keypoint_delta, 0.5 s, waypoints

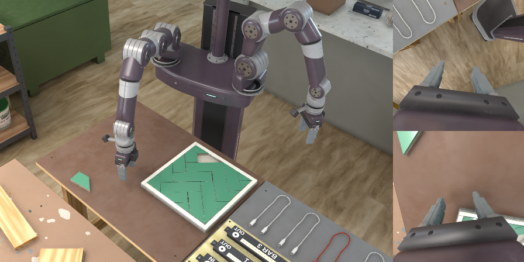R -197 1320 1238, 1 100 0, 30 0 95, 66. L 500 1170 1331, 0 100 0, -22 0 98, 66. Base. Camera 1382, 4 66 75, 100 -6 0

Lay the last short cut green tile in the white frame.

R330514489479499508517500491 L500500500 B500500500
